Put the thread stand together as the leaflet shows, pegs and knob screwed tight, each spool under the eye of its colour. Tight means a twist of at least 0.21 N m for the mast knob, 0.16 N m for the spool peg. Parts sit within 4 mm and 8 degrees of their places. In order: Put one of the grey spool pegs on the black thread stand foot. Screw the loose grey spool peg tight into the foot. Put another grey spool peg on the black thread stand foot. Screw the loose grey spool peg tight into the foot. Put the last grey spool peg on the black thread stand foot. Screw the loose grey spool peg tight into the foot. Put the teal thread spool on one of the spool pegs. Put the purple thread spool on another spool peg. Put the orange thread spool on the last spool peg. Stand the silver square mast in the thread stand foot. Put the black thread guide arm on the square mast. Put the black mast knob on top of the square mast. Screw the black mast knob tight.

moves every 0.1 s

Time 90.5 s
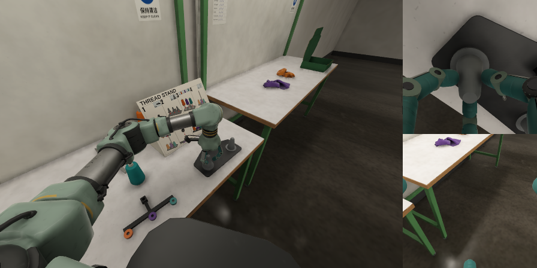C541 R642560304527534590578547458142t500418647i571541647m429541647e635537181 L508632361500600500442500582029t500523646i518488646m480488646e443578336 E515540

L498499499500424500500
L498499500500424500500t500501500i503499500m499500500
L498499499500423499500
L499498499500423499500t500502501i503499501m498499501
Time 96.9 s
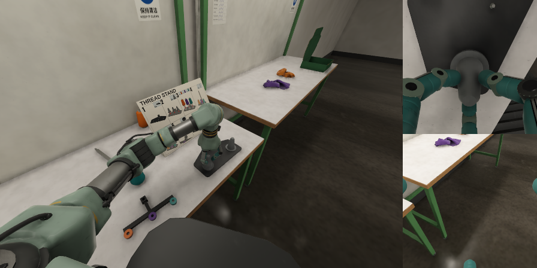C541 R642560305527534590578547458142t500418647i571541647m429541647e635538182 L508632362500600501600500504026t500520646i518490646m481488647e447592331 E515540

L499498499500470499500t500505500i505497500m496498500
L499499499500453499500t500504500i505497500m497499500
L499498499500440500500t500503500e497487505
L499498500500430500500i501499500
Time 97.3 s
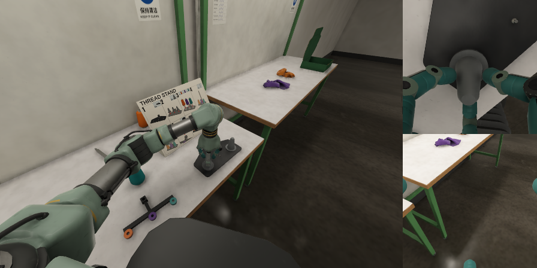C541 R642560305527534590578547458142t500418647i571541647m429541647e635537181 L508632362500600501587500550035t500525646i523487646m478487647e446589332 E515540

L499498499499426500500t500501500
L499498500500424499500
L499499499500423499500
L498499499500423499500e497485505
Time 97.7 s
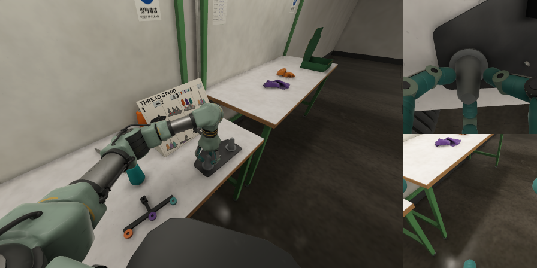C541 R642560305527534590578547458142t500418647i571541647m429541647e634537181 L508632362500600501524499597036t500526646i523487646m477487647e444584334 E515540

L499499499500423500500
L499498499500423500500
L499498499500423500500
L499498500500423499500
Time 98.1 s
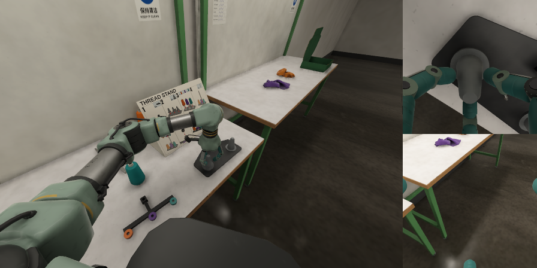C541 R642560305527534590578547458142t500418647i571541647m429541647e635537181 L508632361500600501446499584036t500526646i523487646m477487647e443579336 E515540

L499499500500423499500e499487503
L498499500500423499500
L499499499500423499500
L499499499500423500500
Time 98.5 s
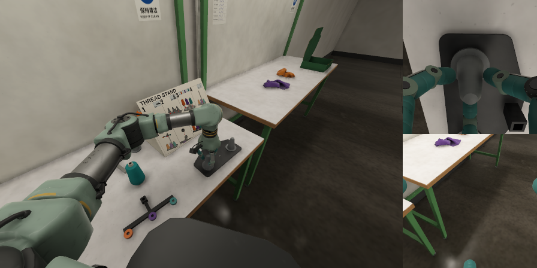C541 R642560305527534590578547458142t500418647i571541647m429541647e635537181 L508632362500600501402500518036t500526646i523487646m477487647e442574337 E515540

L499498499500424500500
L499498499499424500500
L499498499500424499500
L499499499500423499500
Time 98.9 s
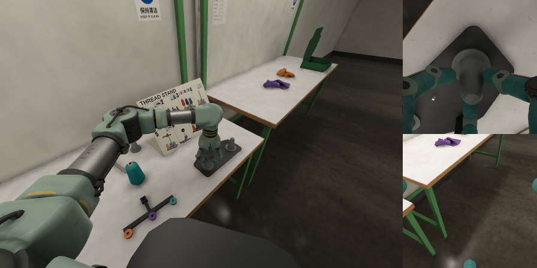C541 R642560305527534590578547458142t500418647i571541647m429541647e634537181 L508632362500600500419500441036t500526646i523487646m477487647e442568338 E515540

L498499499500423499500
L498499499500423499500e503486502
L499498500500423500500
L499499499500423500500
